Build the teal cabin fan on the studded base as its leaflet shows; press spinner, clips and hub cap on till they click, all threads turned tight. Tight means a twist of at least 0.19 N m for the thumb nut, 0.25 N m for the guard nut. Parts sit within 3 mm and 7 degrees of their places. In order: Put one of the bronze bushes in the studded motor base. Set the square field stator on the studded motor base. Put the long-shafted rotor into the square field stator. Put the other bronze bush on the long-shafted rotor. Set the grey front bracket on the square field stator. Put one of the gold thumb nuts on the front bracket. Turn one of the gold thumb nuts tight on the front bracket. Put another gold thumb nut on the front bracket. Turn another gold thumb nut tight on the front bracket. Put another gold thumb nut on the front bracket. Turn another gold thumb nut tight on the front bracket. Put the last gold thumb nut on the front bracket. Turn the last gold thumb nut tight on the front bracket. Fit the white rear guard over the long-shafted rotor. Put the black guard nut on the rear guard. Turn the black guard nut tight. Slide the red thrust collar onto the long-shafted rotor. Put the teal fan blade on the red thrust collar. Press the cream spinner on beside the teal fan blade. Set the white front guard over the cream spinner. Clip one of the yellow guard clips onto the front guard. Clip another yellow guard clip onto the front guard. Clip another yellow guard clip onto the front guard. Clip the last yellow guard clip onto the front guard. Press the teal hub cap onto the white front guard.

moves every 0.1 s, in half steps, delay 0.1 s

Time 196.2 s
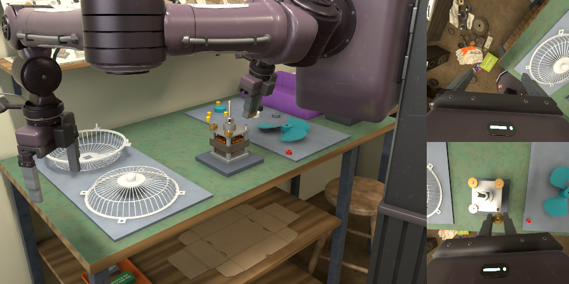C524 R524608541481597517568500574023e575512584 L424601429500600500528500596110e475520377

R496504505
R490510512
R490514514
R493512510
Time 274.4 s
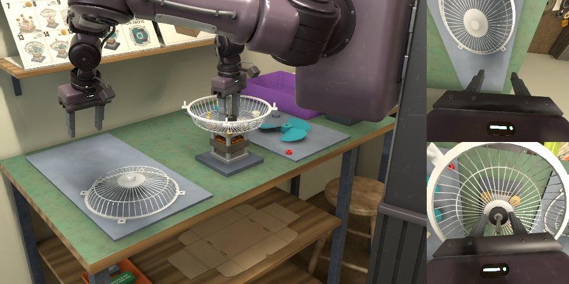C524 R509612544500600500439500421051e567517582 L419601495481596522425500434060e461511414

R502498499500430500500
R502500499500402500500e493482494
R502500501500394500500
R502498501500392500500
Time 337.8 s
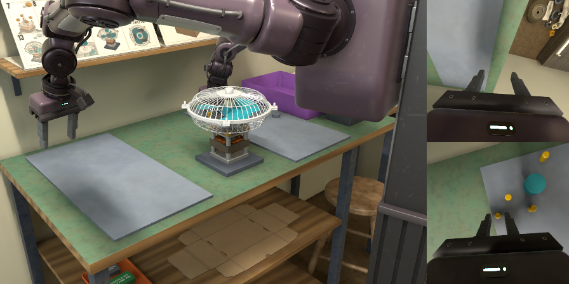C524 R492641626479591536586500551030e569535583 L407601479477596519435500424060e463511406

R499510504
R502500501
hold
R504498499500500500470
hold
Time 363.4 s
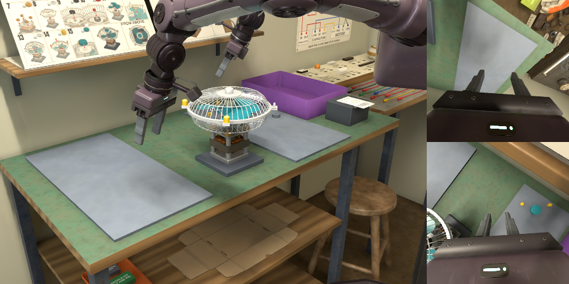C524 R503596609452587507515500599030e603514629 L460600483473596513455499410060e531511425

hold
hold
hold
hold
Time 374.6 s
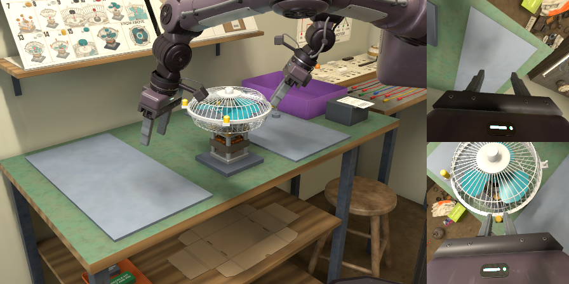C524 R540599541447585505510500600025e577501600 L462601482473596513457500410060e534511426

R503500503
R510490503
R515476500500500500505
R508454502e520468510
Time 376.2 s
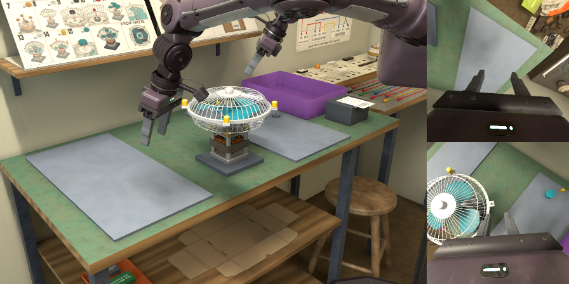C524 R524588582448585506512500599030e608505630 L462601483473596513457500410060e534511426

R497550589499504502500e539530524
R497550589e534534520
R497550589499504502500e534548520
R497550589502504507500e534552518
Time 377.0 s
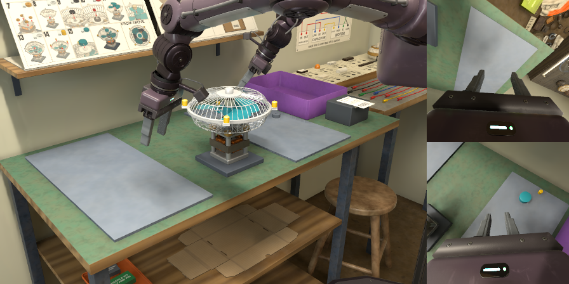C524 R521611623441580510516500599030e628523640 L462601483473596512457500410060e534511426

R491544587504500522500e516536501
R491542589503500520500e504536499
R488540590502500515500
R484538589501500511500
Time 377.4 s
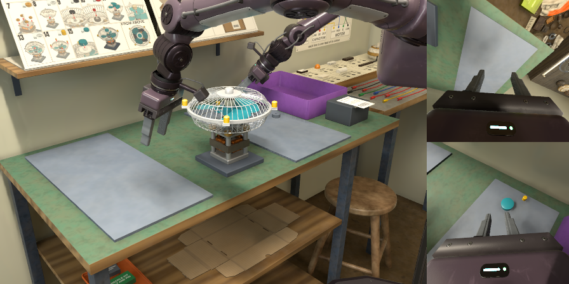C524 R520622644430570512517500598030e632531641 L462601483473596512457500410060e534511426

R481536586
R473532578
R469528564
R472522538
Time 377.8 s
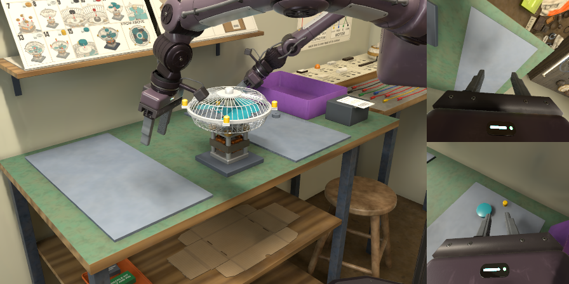C524 R515631664427567513517500598030e625537639 L462601483473596512457500410060e534511426

R479514515
R489504501
R499498498
hold
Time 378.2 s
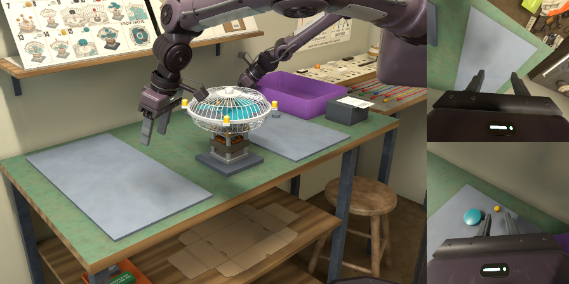C524 R510635669427567512517501599030e618541637 L462601483473596512457500410060e534511426

hold
R496504499
R487510500
R477518500502500501500
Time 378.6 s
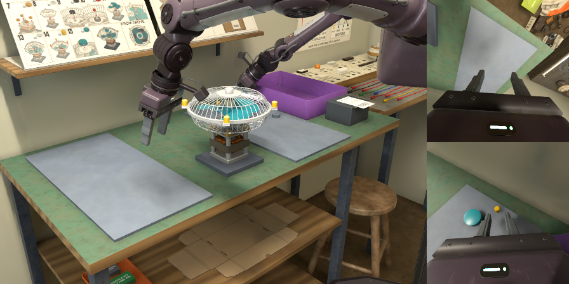C524 R510635670427567513517500598030e617541636 L463600483473596512457500410060e534511426

R471524500
R473522500
R479518502
R485514502
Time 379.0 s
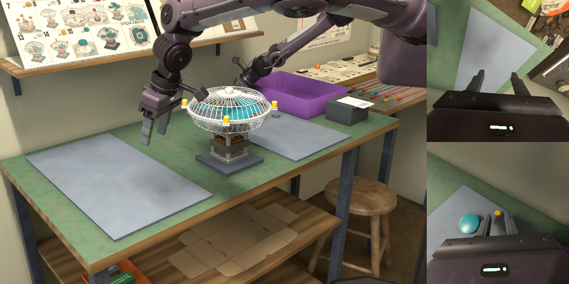C524 R504640670427567513517500598030e609547632 L462601483473596512457500410060e534511426

R490508499
R496502499
hold
R504498499
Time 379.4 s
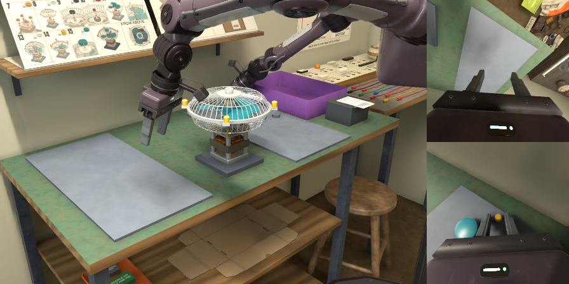C524 R501643671427567513517500598030e605551629 L462601483473596512457500410060e534511426

R504498499500500500470
hold
hold
hold
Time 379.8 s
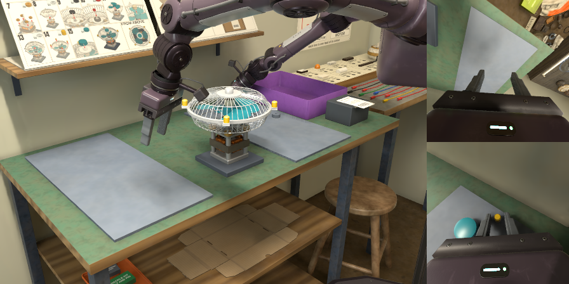C524 R501643671427567513518500598027e605551629 L462601483473596512457500410060e534511426

L502498499
hold
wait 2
R502484499
R506470493500498500500
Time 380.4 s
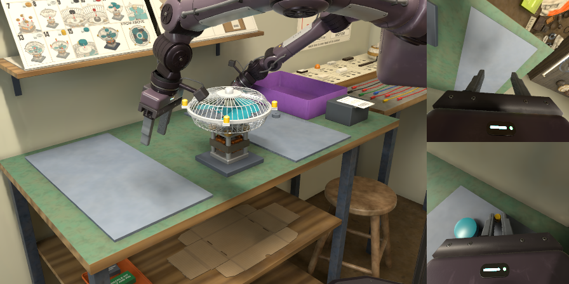C524 R501643671427567513517500598014e605551629 L462601483473596512457500410060e534511426

R522460473500488500500
R542454448500476500500
R558452431500468500500
R563454418498464499500
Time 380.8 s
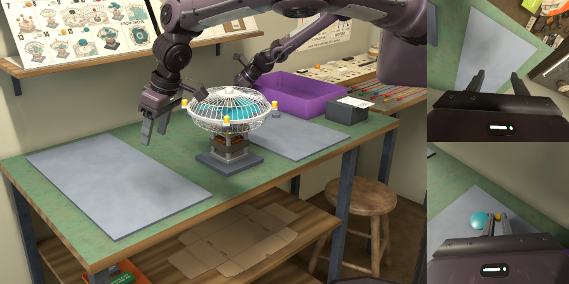C524 R507634663426567505505499600014e614542635 L462601483473596512457500410060e534511426

R563454414498462499500
R559452413500462500500
R555450412500462500500e562484510
R550446413498462499500
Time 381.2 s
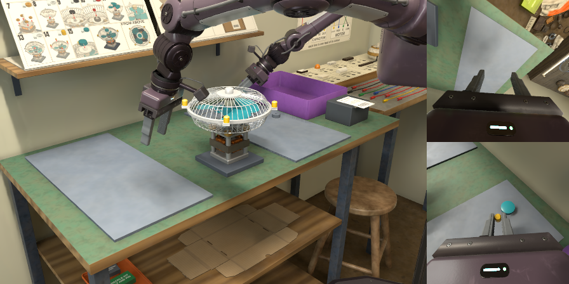C524 R520624645427567484478499598014e630532640 L462600483473596512457500410060e534511426

R544436413498462499500
R533428414500462500500
R522424419500462500500
R510420422498462499500
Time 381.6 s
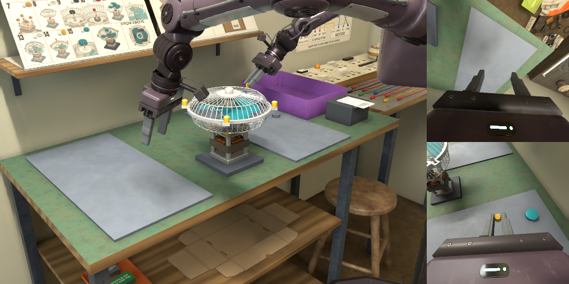C524 R529610626435567465452499587014e643529641 L463600483473596512457500410060e534511426

R497416424498462499500
R488414426500462500500
R478418427500462500500
R468426424501462498500e423464494
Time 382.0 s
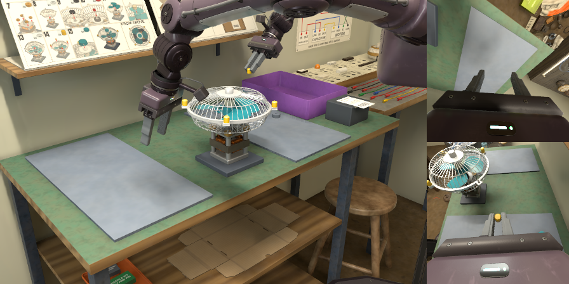C524 R528592610447567447429499570014e641525641 L462600483473596512457500410060e534511426

R460446417500462500500e410462488
R457470412500464500500
R461502418500468500500
R473528430500472500500
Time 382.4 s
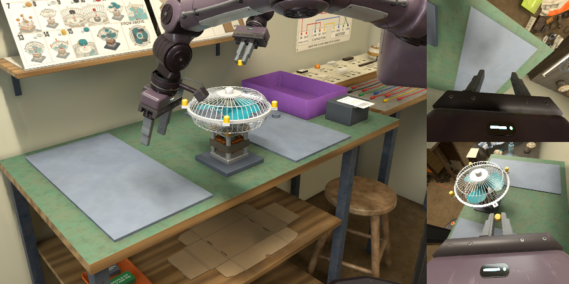C524 R518582591465567435412500547014e623517639 L462601483473596512457500410060e534511426

R486532456499480502500
R495524480499488502500
R504514495
hold
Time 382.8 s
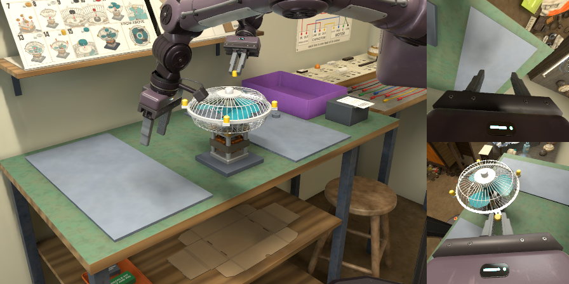C524 R515589583474567430406500535014e611518635 L462601483473596512457500410060e534511426

R504498501500500500500
R502498501
hold
hold
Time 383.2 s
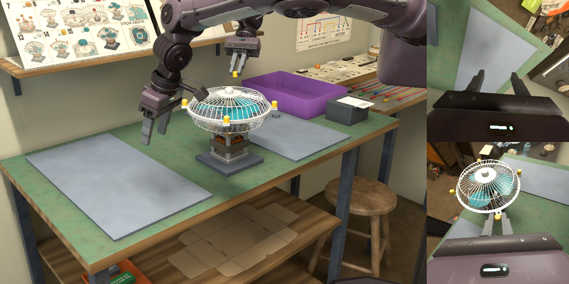C524 R515589583474567430406500535014e610518635 L462600483473596512457500410060e534511426

hold
R499502489
R494506477
R491510468
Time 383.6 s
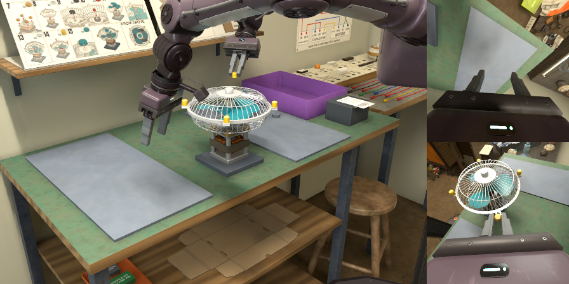C524 R514590582474567430406500535014e610518634 L462600483473596512457500410060e534511426

R488512463
R491512472
R498510485
R501506496
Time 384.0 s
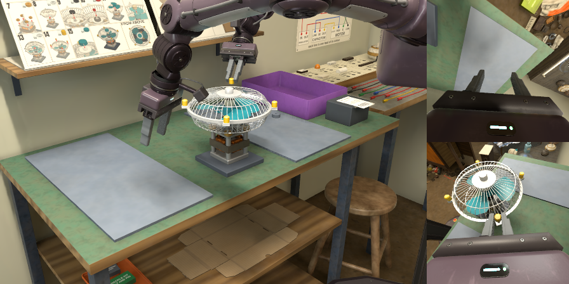C524 R512593575474567430406500535014e606520633 L462601483473596512457500410060e534511426

R504506499
R504508501
R504508501
R502510501
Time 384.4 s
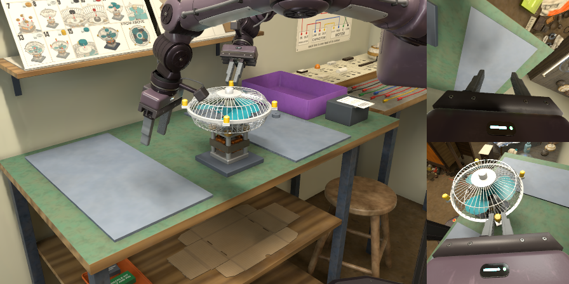C524 R512594575474567430406500535014e605521633 L462600483473596512457500410060e534511426

R502512501
R502512499
R502510499
hold
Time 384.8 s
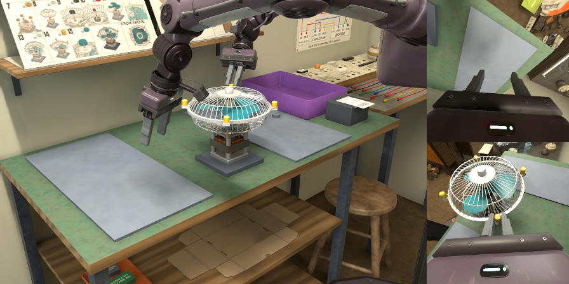C524 R512597575474567430406500535014e605522632 L462601483473596512457500410060e534511426

R504500501
hold
hold
R502504499
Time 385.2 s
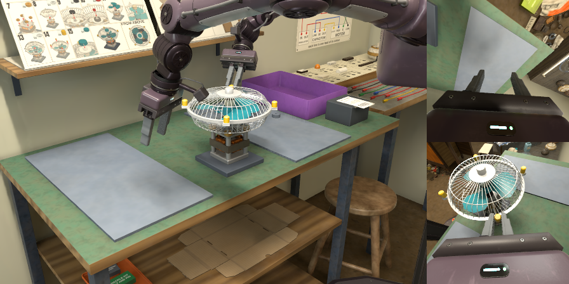C524 R512598575474567430406500535014e605523632 L462601483473596512457500410060e534511426

R502510499
R502514501
R502514501
R504518501
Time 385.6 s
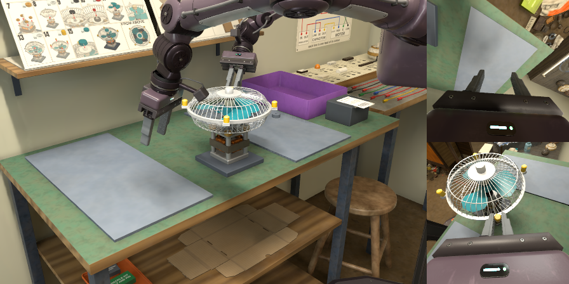C524 R512599575474566430406500535014e604523632 L462600483473596512457500410060e534511426

R504522501
R504524501
hold
hold
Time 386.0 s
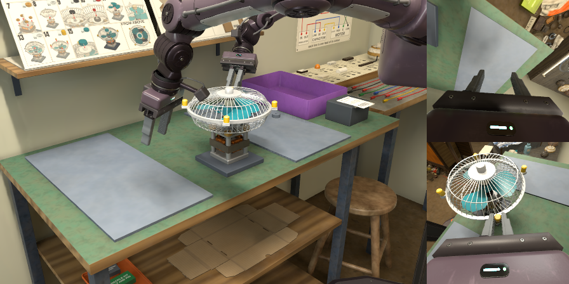C524 R512600575473565429406499534015e604524632 L463600483473596513457500410060e534511426

R504514501
R502506501
R502498501
R502492501
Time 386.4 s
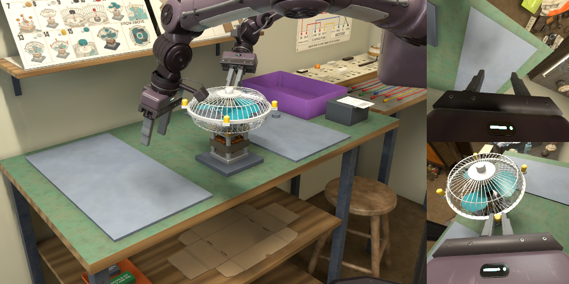C524 R512600575474566430406500534014e604524632 L462601483473596512457500410060e534511426

hold
hold
R502490499499500502510
hold
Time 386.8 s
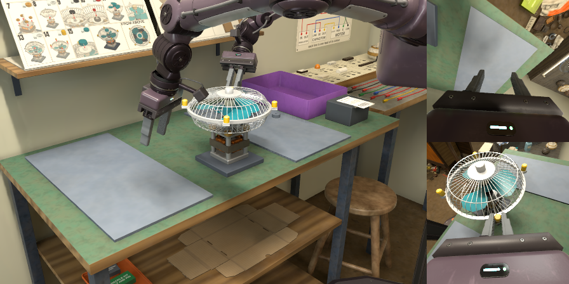C524 R512600575474567431406500535014e604523632 L462601483473596512457500410060e534511426

hold
hold
R506502502
R507494510
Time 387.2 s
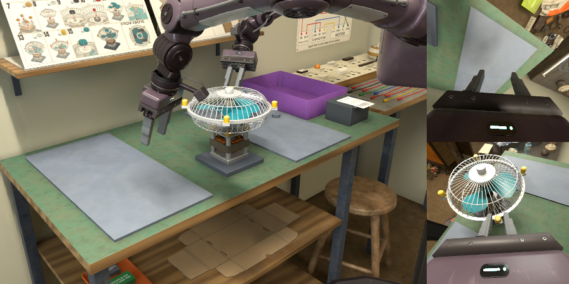C524 R512598575474567430406499534024e604523632 L462600483473596512457500410060e535511426

R510484522501502498538
R518472539500512500500
R526466555500524500500
R534472568500532500500
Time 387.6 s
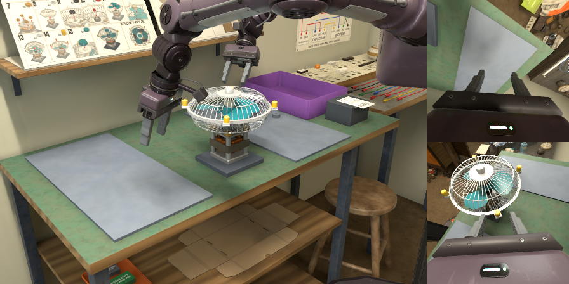C524 R514594581469567432409500541060e609522635 L462601483473596513457500410060e534511426

R541486574502534499500
R543502575503536497500
R541514572503536497500
R539524572503534497500e564508508
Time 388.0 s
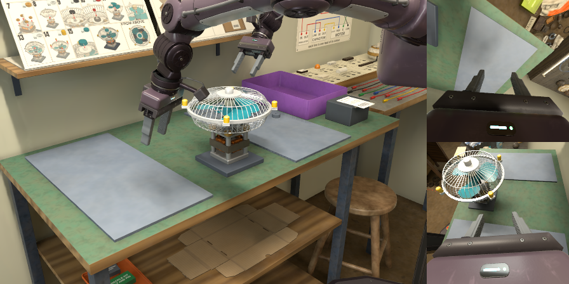C524 R523592598453569444423500564062e628523640 L463600483473596512457500410060e534511426

R538532571503534497500
R532538570503534497500
R526546568503536497500
R518552568503536497500
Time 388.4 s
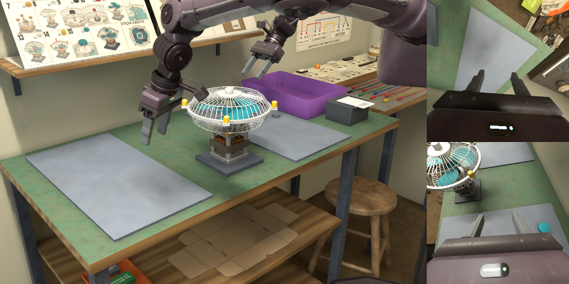C524 R530600614442571460443500582062e642525641 L463600483473596512457500410060e534511426

R510556567503536497500
R497558566503536497500
R488558563501536496500
R474554561501536496500
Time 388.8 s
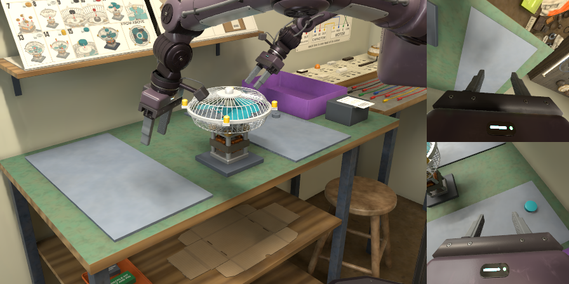C524 R531613629435573478468500595062e645528641 L463600483473596512457500410060e534511426

R464548560501534496500
R454544557501534496500e428510498
R448540556503536497500
R446534549503536497500
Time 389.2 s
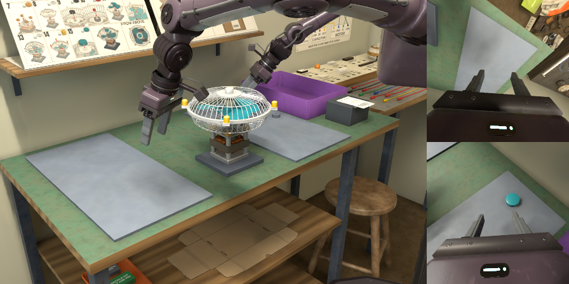C524 R522625643435575496494500600062e634531641 L462601483473596512457499410060e534511426

R450532542501532498500
R461524526500524500500
R476516512500514500500
R490506505
